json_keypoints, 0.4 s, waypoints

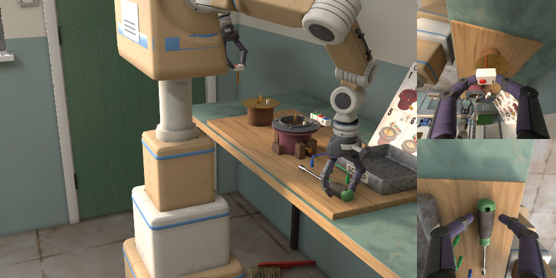R 280 -454 41, 0 0 -100, -100 1 0, 46, tips 0 -32 146, 0 31 147. L 332 269 219, 13 -46 -88, 97 26 0, 31, tips 0 24 146, 0 -23 146. Base. Camera -451 -1400 591, 35 87 -34, 93 -37 -1
{"right": {"points": [280.0, -453.9, 160.7, 312.6, -454.4, 40.7, 246.9, -453.9, 40.8], "thumb": [0.0, -31.7, 145.8], "index": [0.0, 30.6, 146.8]}, "left": {"points": [316.6, 324.4, 324.1, 356.2, 275.3, 218.9, 307.3, 262.2, 218.8], "thumb": [0.0, 23.9, 145.6], "index": [0.0, -23.3, 146.4]}, "base": [0.0, 0.0, 0.000]}

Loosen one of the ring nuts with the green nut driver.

{"right": {"points": [280.3, -454.0, 160.8, 304.7, -454.5, 40.7, 255.1, -453.9, 40.9], "thumb": [0.0, -23.3, 145.8], "index": [0.0, 22.0, 146.8]}, "left": {"points": [316.3, 325.3, 324.5, 348.6, 274.3, 219.2, 314.1, 265.0, 219.2], "thumb": [0.0, 13.2, 141.9], "index": [0.0, -7.1, 140.8]}, "base": [0.4, -0.3, 0.000]}
